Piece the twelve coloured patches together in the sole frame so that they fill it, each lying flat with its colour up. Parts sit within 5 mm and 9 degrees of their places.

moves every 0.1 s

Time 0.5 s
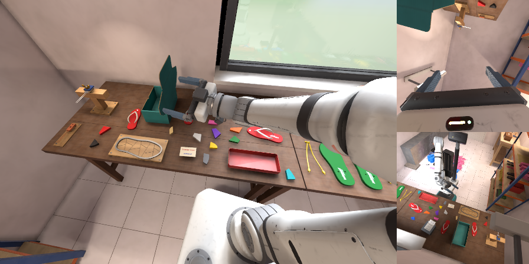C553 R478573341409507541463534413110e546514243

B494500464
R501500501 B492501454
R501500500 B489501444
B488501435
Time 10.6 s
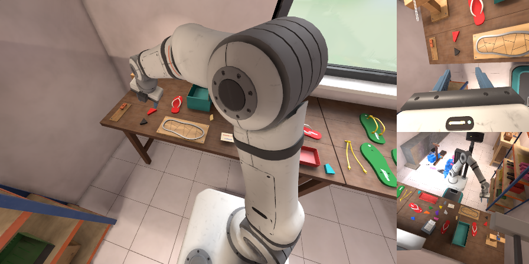C553 R441610373471590534591537479060e516524285

R464531527511471493500
R464533527511471494500
R464535526512471495500
R465537526512472495500
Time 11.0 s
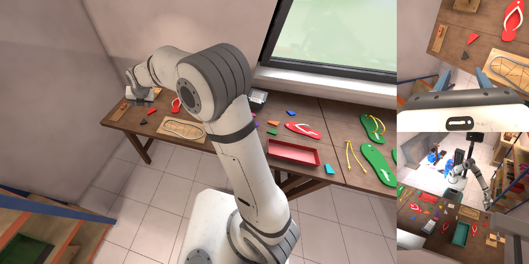C553 R426624384465587535593528524060e504534298

R467539525512474493500
R469543525511476491500
R472546522510478489500
R478545517508482489500
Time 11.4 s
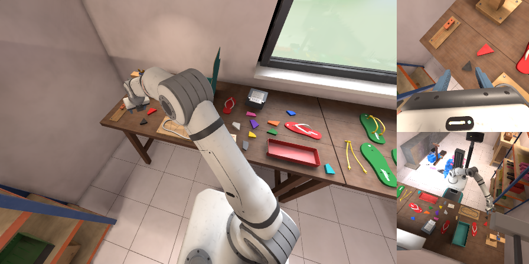C553 R413643393466587535582509557060e492550309

R485540512505488491500
R491533508503493494500
R496525505502496497500
R499516501
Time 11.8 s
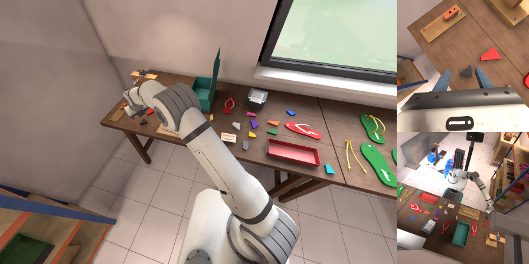C553 R410656396469588535576500565060e485562314

R500508500
hold
hold
hold
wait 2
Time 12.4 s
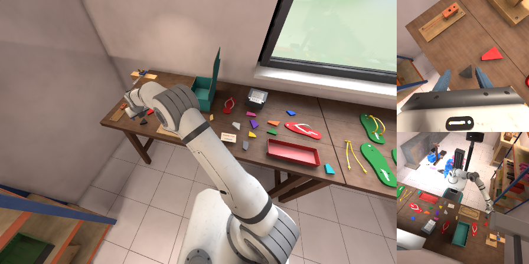C553 R410657396469588536576500565060e485563315

R501510501
R502521502500500500496
R502529503
R502527502500500500495
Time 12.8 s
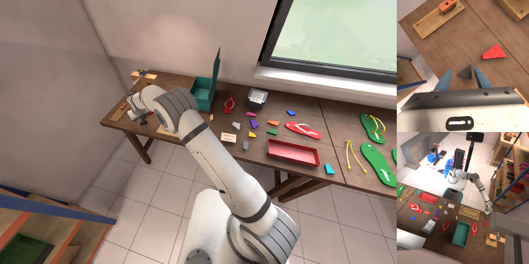C553 R410664397469588535576500565056e484567316

R501518501
R500509500
hold
R500501500
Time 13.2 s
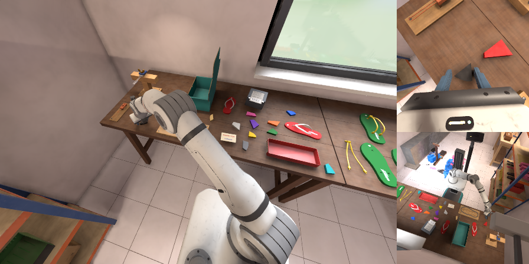C553 R410669398469588536576500565053e483570318

R500501500500500500480
hold
hold
hold
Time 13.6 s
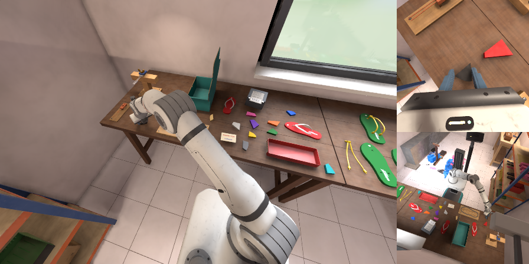C553 R410669398469588536576500565040e483570318

hold
hold
hold
hold
R500496500
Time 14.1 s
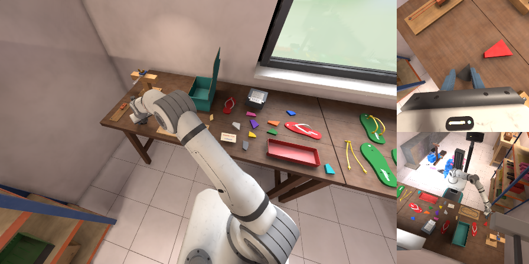C553 R411669398469588536576500565036e483570318

R500492500
R502485499
R506480498
R520477494500498499500
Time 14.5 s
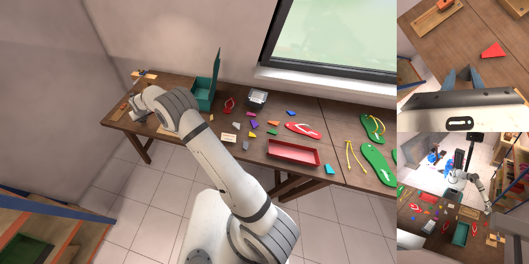C553 R412663397469588536576500565036e484566317

R534479489500497499500
R548483485501496498500
R556488483502496497500
R560492482502497495500
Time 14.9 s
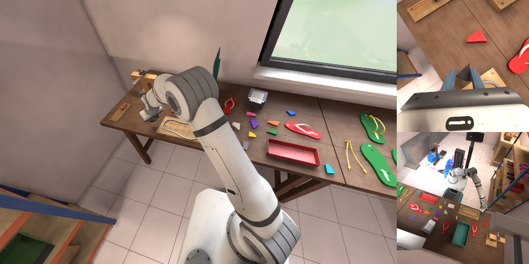C553 R433657391470588536572496569036e495551312

R561494482502497494500
R561497482501497494500
R562498483501498495500
R562500483501498496500
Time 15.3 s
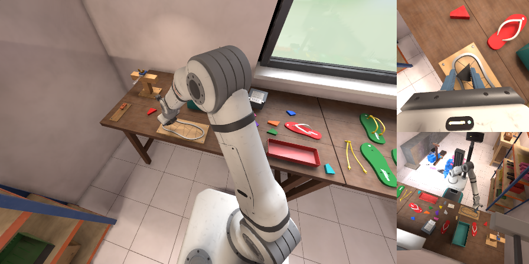C553 R458655383475589537569490572036e507538306

R560501482500498496500
R556503483499498498500
R550503485499498500500
R543504486498499502500
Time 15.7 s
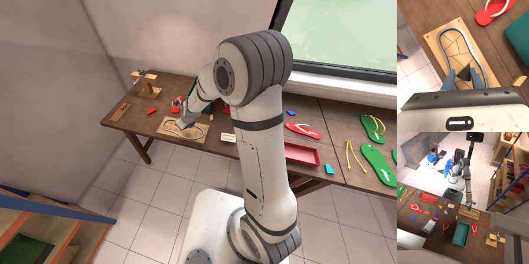C553 R480656376476590536567489574036e519531303

R535504489498499503500
R528505491498498504500
R525506492498498505500
R523507492498499506500
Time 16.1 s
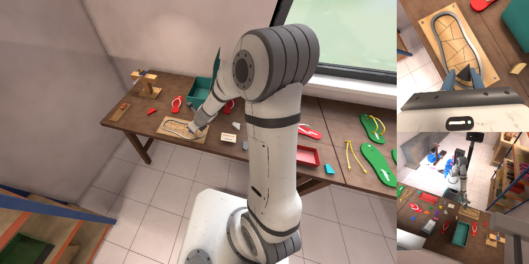C553 R493658372469589532566496575036e526529302

R519507493498499505500
R512506496499499504500
R505505499
hold
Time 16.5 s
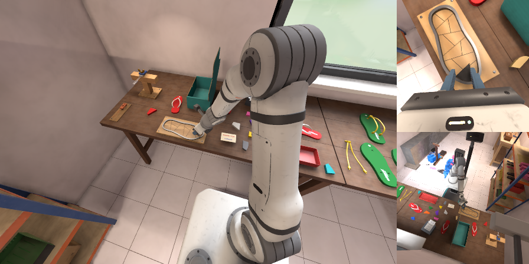C553 R497661371465588531565500576036e530530305

R500501499
hold
hold
hold
R501501498
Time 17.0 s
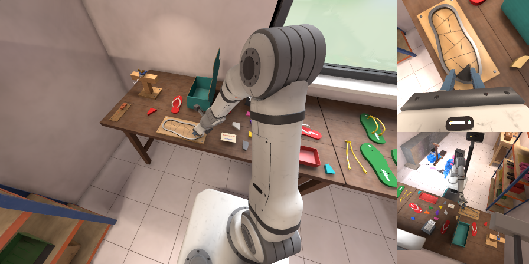C553 R497661370465588531565500576036e530530305

R502502497
R502503498
R500504499
R500505500
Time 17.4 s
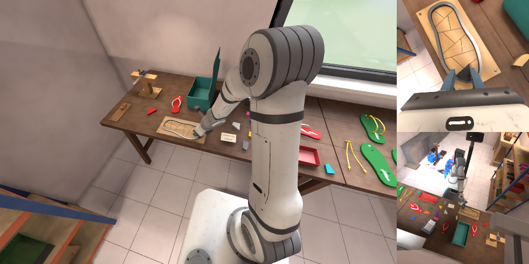C553 R497662370465588531565500576036e530530305

R500506500
R500506501
R499505501
R500504500
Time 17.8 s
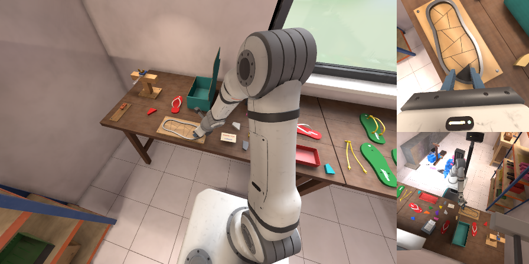C553 R497665370465588531565500576036e530532307

R500504499
R500504499
hold
hold
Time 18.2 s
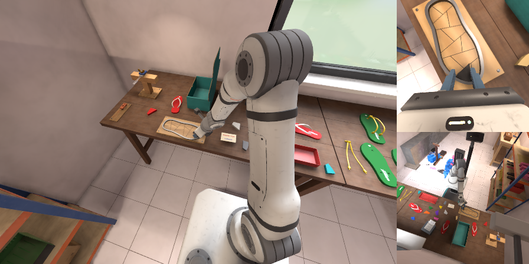C553 R497666370465588531565500576036e529532308

R501501500500500500514
hold
hold
hold
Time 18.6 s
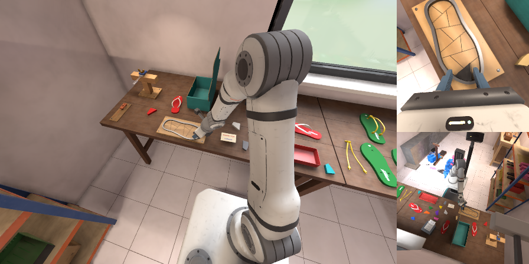C553 R498666370465588531565500576050e529533309

hold
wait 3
R500493500
R501487500
R509482502501497496500
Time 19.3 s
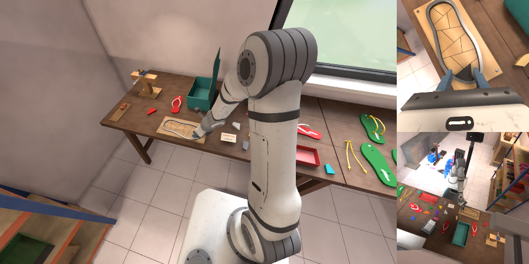C553 R498664370465588531565500576050e530531307

R519481505502493492527
R533484511503488489500
R543489517502484490500
R549495524499481496500
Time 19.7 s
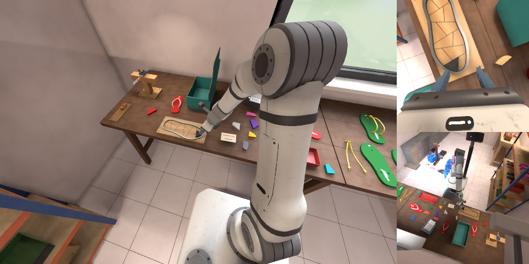C553 R510657374471591529552489585069e536528303

R549499529496481502500
R542504538495486507500
R530506546495492508500
R509508548496496505500
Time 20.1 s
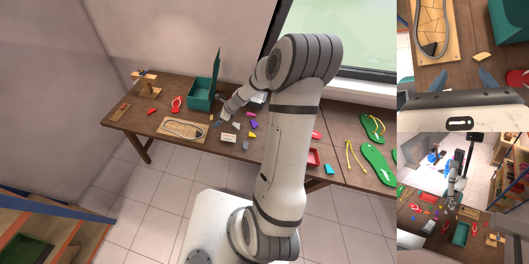C553 R527658389460590516534498594077e547537316

R491507544499497502500
R480505533500497500500
R480503522501498500500
R486502513501499500500
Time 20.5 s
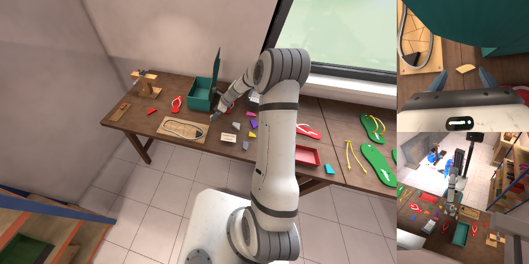C553 R522660404458590513530500595077e545546326

R491501507
R496500503500499500500
hold
hold
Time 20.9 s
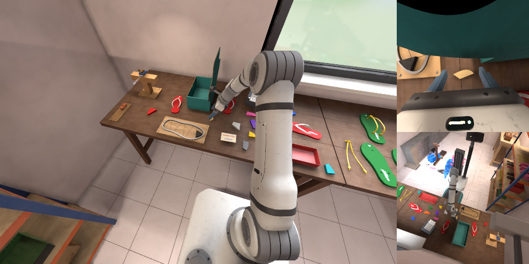C553 R520661406458590513529500596077e544548327

hold
hold
R500507500
R500514500500501500497
R499518500
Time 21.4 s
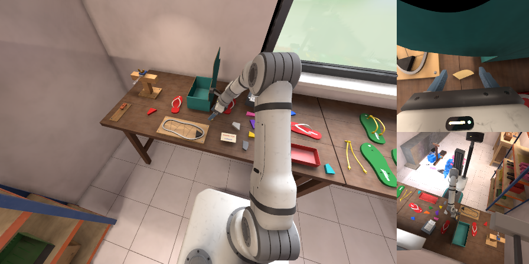C553 R520664406458590513529500596074e544549328

R499516500
R500511499500500500496
R500506500
R500503500
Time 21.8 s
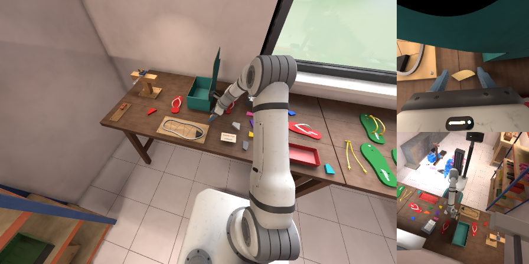C553 R519669406458590513529500596070e544552331

hold
hold
R500500500500500500477
hold
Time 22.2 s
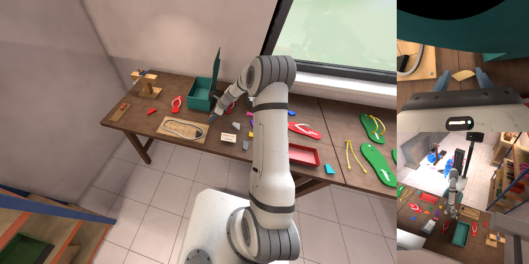C553 R519669406458590513529500596060e544552331

hold
hold
hold
hold
R500494500
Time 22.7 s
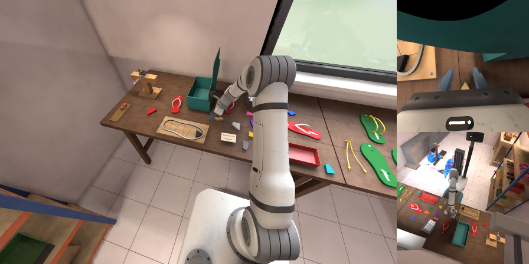C553 R519669406458590513529500596047e544552331

R501489499500501501500
R505486498497506502500
R509487497492511504491
R512488496487517505500
